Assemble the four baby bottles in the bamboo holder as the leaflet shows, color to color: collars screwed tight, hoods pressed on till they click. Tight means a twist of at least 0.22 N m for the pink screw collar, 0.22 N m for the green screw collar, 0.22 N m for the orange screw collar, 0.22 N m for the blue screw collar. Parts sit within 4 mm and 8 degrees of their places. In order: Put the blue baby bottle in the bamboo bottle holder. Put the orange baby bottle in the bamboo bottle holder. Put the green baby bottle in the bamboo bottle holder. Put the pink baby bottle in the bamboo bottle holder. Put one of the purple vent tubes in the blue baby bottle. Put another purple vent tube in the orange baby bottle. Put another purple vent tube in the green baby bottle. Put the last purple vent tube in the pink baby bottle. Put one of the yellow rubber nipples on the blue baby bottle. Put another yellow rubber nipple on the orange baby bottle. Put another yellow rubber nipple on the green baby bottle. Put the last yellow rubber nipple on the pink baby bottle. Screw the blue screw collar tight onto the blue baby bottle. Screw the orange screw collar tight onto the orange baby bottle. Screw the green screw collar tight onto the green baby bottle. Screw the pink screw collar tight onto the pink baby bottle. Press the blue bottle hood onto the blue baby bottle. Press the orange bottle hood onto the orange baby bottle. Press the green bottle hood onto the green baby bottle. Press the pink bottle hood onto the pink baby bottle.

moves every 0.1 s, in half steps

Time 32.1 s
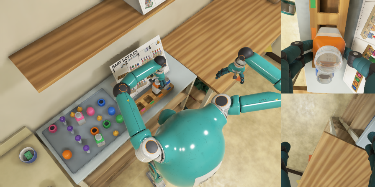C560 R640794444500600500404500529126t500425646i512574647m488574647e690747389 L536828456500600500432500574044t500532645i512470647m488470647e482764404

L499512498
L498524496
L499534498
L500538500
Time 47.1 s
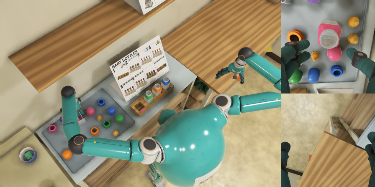C560 R640794444500600500404500529126t500425646i512574647m488574647e690747390 L412827405500600500443500582061t500540645i512461646m488461647e435764333

L495504498
hold
hold
L499518498500506500500
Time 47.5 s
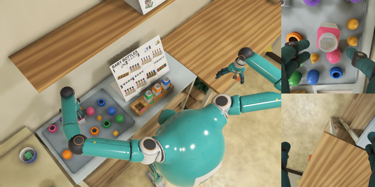C560 R640794444500600500404500529126t500425646i512574647m488574647e690747390 L411827405500600500443500582061t500540645i512461646m488461647e435765333

L496538496500510500500
L497552495
L499554498500502500500
L500542500500502500500
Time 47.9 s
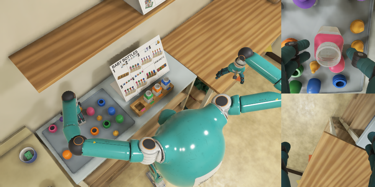C560 R640794444500600500404500529126t500425646i512574647m488574647e690747390 L411838404500600500447500585061t500540645i512461646m488461647e434768333

L500528500
hold
L500504500
hold
Lt500495500i500505500m500505500
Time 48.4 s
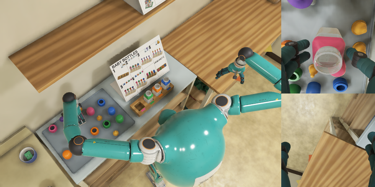C560 R640794444500600500404500529126t500425646i512574647m488574647e690747390 L411841404500600500447500585061t500540645i512461646m488461647e434770334

hold
Lt500495500i500505500m500505500
Lt500495500i500505500m500505500
Lt500495500i500505500m500505500
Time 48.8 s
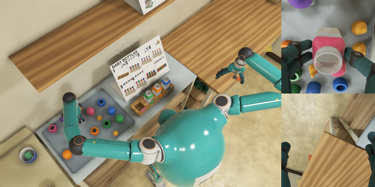C560 R640794444500600500404500529126t500425646i512574647m488574647e690747390 L411841404500600500447500585049t500534645i512467647m488467647e434770334

Lt500495500i500505500m500505500
Lt500499500i500501500m500501500
Lt500494499i500504499m500504499
Lt500488497i500508498m500509498
Lt500484495i500512497m500512497
Lt500485496
Lt500485496i500512497m500513497
hold
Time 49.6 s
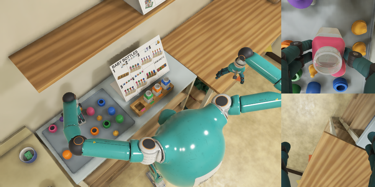C560 R640794444500600500404500529126t500425646i512574647m488574647e690747390 L411841404500600500447500585045t500531645i512469646m488469646e434770334

hold
L500484500
L503464501
L511440504
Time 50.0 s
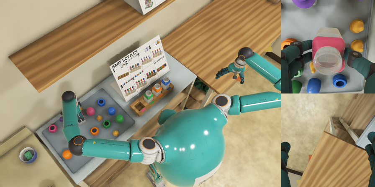C560 R640794444500600500404500529126t500425646i512574647m488574647e690747390 L411837404500600500447500585045t500531645i512469646m488469646e434768333

L523430506
L545436513500498500500
L570456518500496500500
L594476526499494498500e504480507
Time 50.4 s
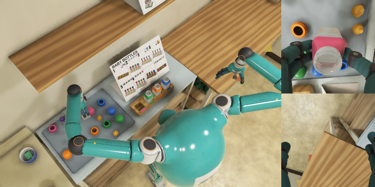C560 R640794444500600500404500529126t500425646i512574647m488574647e690747390 L423824407499600500445499584045t500531645i512469646m488469646e435763332

L607490531499494498500
L616498533500494500500
L616498533500492500500
L615498532499492498500
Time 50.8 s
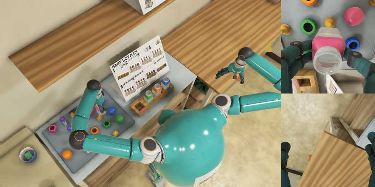C560 R640794444500600500404500529126t500425646i512574647m488574647e690747389 L449823414499600500441499580045t500531645i512469646m488469646e436761338

L615498532499494498500
L616500531499494498500e513492561
L615498532499494498500e518490567
L616498533499494498500e522492574
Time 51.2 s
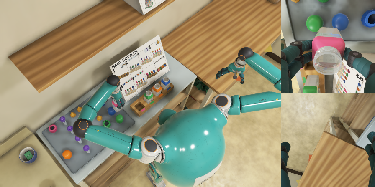C560 R640794444500600500404500529126t500425646i512574647m488574647e690747390 L474822420500600500437500578045t500531645i512469646m488469646e439760351

L617500533499494498500
L615498532502494499500
L607498529502494499500
L590508522500494500500
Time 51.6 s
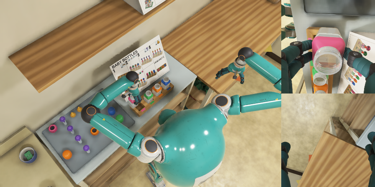C560 R640794444500600500404500529126t500425646i512574647m488574647e690747390 L499823426500600500434500575045t500531645i512469646m488469646e446759369

L567518518
L537526511499498498500
L513528504501498497500
L503518501
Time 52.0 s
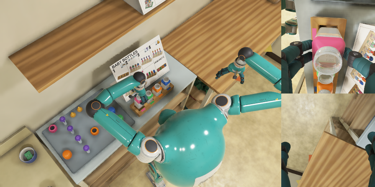C560 R640794444500600500404500529126t500425646i512574647m488574647e690747390 L506828428500600500432500574045t500531645i512469646m488469646e450761377

L500506500
hold
hold
L500512500
L500524500
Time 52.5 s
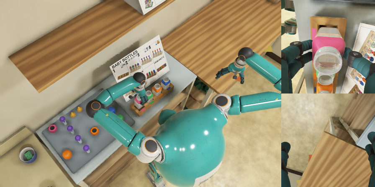C560 R640794444500600500404500529126t500425646i512574647m488574647e690747390 L506830428500600500432500574045t500531645i512469646m488469646e450762377

L500534500
L500538500500498500500
L499538498
L500530500
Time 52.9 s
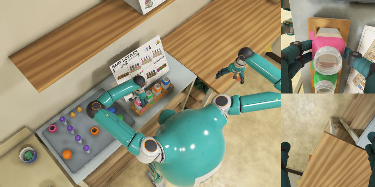C560 R640794444500600500404500529126t500425646i512574647m488574647e690747390 L506836428501600500432500573045t500531645i512469646m488469646e450767378

L500522500501500502500
L500516500
hold
hold
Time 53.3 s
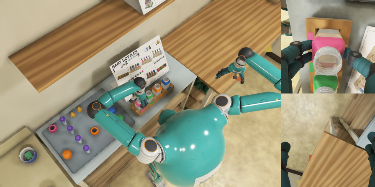C560 R640794444500600500404500529126t500425646i512574647m488574647e690747390 L506840428500600501432500573044t500531645i512469646m488469646e450768379

hold
L498502501t500492498i500506499m500506499
L498498501t500501500i500501500m500501500
Lt500502500i500499500m500499500
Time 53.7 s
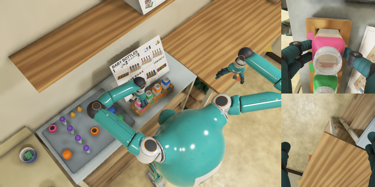C560 R640794444500600500404500529126t500425646i512574647m488574647e690747390 L506840428500600500432500573047t500532645i512468646m488468646e450768379

Lt500503500i500498500m500498500
Lt500503500i500496500m500496500
Lt500503500
hold
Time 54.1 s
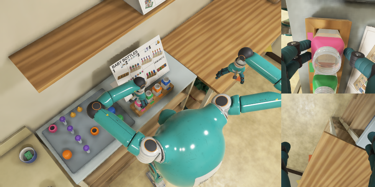C560 R640794444500600500404500529126t500425646i512574647m488574647e690747390 L506840428500600500432500573053t500535645i512465646m488465646e450768379

Lt500502500
L500496500
L500482500
L499462498
L498438496t500501501i500499501e502460490
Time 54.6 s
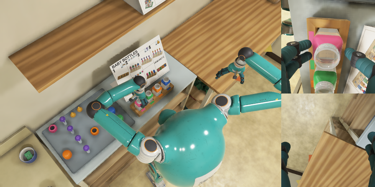C560 R640794444500600500404500529126t500425646i512574647m488574647e690747390 L506835428500600500432500573055t500537645i512464646m488464646e450766378

L495424494t500496501i500504501m500504501e500452482
L478438478m500505500
L456466457t500495500i500505500m500505500
L432486436
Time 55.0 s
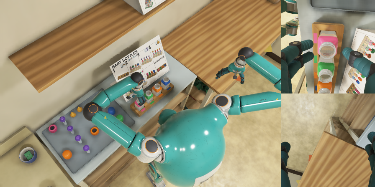C560 R640794444500600500404500529126t500425646i512574647m488574647e690747390 L501823423500600501431499573048t500533646i512468647m488468647e447758370

L415498420t500492498i500506499m500506499
L407506413t500496499i500503499m500502499
L407510410t500501500i500501500m500500501
L407512410t500503501m500498501e482494363
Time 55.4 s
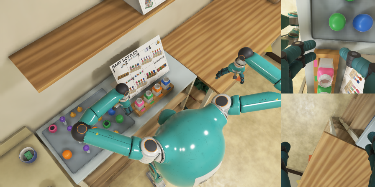C560 R640794444500600500404500529126t500425646i512574647m488574647e690747390 L481824405500600501431500573040t500529645i512472646m488471646e437759343

L407512410i500498501
L407512408i500499500
L407512408
L405512409499500503500
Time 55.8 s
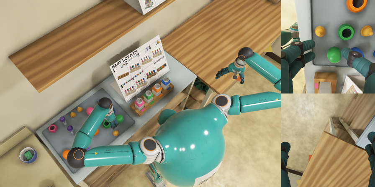C560 R640794444500600500404500529126t500425646i512574647m488574647e690747390 L460826385501600501432500573044t500531645i512470647m488470647e439757313

L406510411
L407510408
L409510409498500501500
L416512419
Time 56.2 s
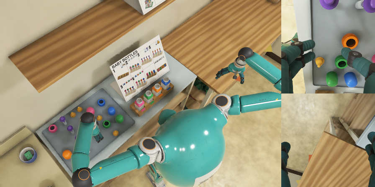C560 R640794444500600500404500529126t500425646i512574647m488574647e690747390 L440829366501600501431500573044t500531645i512470646m488470647e448755292

L429514431
L449514452
L469516471
L487512487
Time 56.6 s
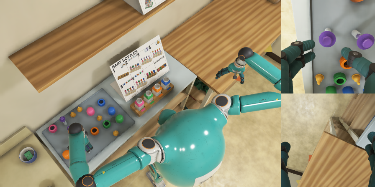C560 R640794444500600500404500529126t500425646i512574647m488574647e690747390 L428832354501600500431500573044t500531645i512470646m488470647e452753286

hold
hold
hold
hold
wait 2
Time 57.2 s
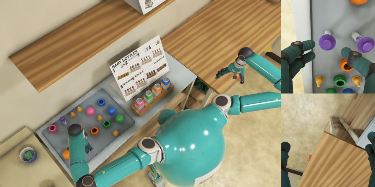C560 R640794444500600500404500529126t500425646i512574647m488574647e690747390 L428833354500600500431500573044t500531645i512470646m488470647e452753286

hold
L500512500
L500526500
L502534499
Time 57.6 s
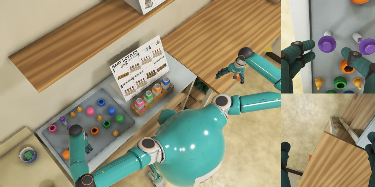C560 R640794444500600500404500529126t500425646i512574647m488574647e690747390 L428836354500600500431500573044t500531645i512470646m488470647e452754287

L502534499
L501528497
L499520498
L500510500
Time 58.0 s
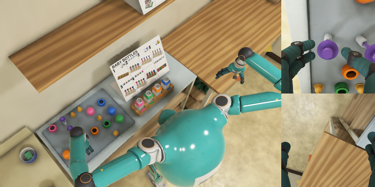C560 R640794444500600500404500529126t500425646i512574647m488574647e690747390 L428842354501600500431500573044t500531645i512470646m488470647e451754288

hold
hold
Lt500496500i500504500m500505500
Lt500495500i500505500
Lt500495500m500505500
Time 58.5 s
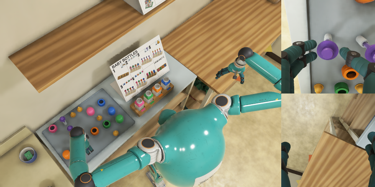C560 R640794444500600500404500529126t500425646i512574647m488574647e690747390 L428842354501600500431500573036t500527645i512474646m488474647e451754288

Lt500495500i500505500m500506500
Lt500495500i500505500m500505500
Lt500495500m500506500
Lt500498499i500501499m500502499
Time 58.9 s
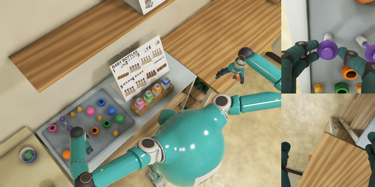C560 R640794444500600500404500529126t500425646i512574647m488574647e690747390 L428842354500600500431500573031t500525646i512476647m488478647e451754288

Lt500497499i500502499m500502499
hold
hold
L500484500
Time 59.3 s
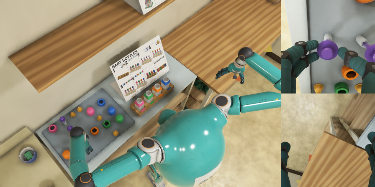C560 R640794444500600500404500529126t500425646i512574647m488574647e690747390 L428842354501600500431500573031t500525646i512476646m488477647e451754288

L501464502e507502487
L504442504
L512428510
L531442527
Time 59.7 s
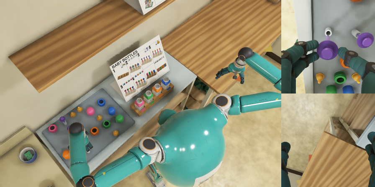C560 R640794444500600500404500529126t500425646i512574647m488574647e690747390 L430829356500600500431500573031t500525646i512476646m488477647e453754286

L549458549
L567470567
L581472580
L588474585
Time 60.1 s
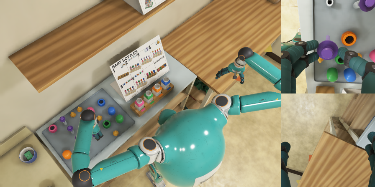C560 R640794444500600500404500529126t500425646i512574647m488574647e690747390 L446822370500600500431500573031t500525646i512476646m488477647e447755294

L588474585
L587474584
L587474584e469496607
L587474584501502497500
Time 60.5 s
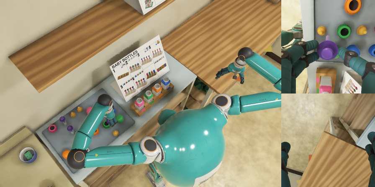C560 R640794444500600500404501529126t500425646i512574647m488574647e690747390 L465816388499600500432500573031t500525646i512476646m488477647e439755315

L587474584
L588474585
L590472585
L586472582e525482620
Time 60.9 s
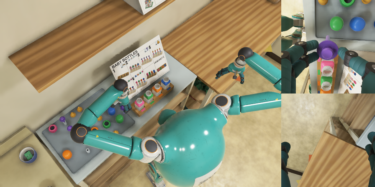C560 R640794444500600500404500529126t500425646i512574647m488574647e690747390 L482810404499600500432500573031t500525646i512476646m488477647e439754343

L586474582e536480616
L589480583501500497500e546484613
L590486585
L588492585
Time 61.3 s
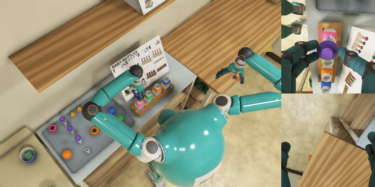C560 R640794444500600500404501529126t500425646i512574647m488574647e690747390 L504805425500600500432500573031t500525646i512476646m488477647e449750369

L589498583
L589500583
L589500583
L590500585
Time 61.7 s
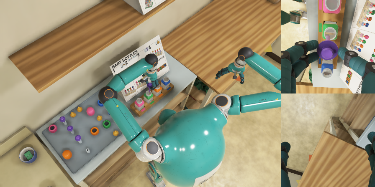C560 R640794444501600500404501529126t500425646i512574647m488574647e690747390 L524805443500600500432500573031t500525646i512476646m488477647e466750390

L588500585499502498500
L587500584
L586502582
L577504573
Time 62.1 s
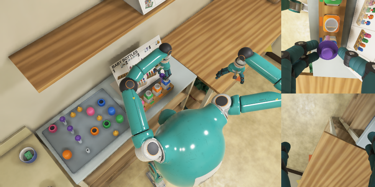C560 R640794444501600500404501529126t500425646i512574647m488574647e690747390 L541805459500600499432501574031t500525646i512476646m488477647e491752404

L565508561
L541516542
L521522523
L507514510
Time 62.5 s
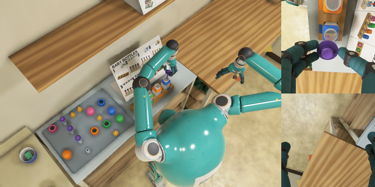C560 R640794444500600500404500529126t500425646i512574647m488574647e690747390 L552809469500600499432500574031t500525646i512476646m488477647e507756409

L500504504
hold
L500500500
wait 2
L499500498
